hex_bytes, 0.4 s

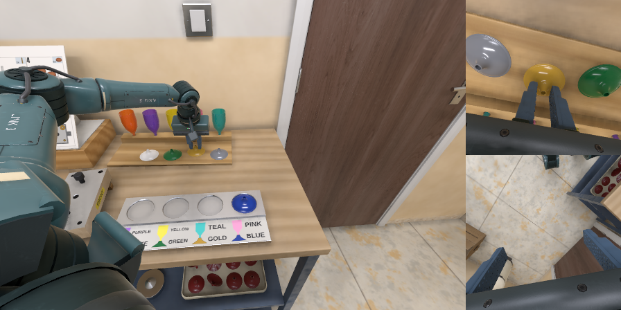R 401 118 61, 0 100 0, -82 0 57, 110. L -132 412 585, -1 97 25, -100 -1 -3, 19. Base. Head 35 38. Camera 451, 0 61 79, 100 0 0

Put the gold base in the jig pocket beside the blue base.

8008008008008008000008008008007F68027E6F16800800800800800
